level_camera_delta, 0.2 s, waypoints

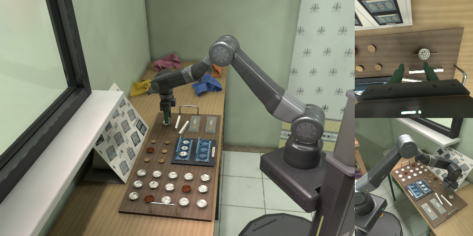R -89 865 1368, 0 100 -1, 16 1 99, 52. Base. Camera 938, -3 53 84, 100 5 0

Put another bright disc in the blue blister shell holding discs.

R489514532501501501500 B500500499
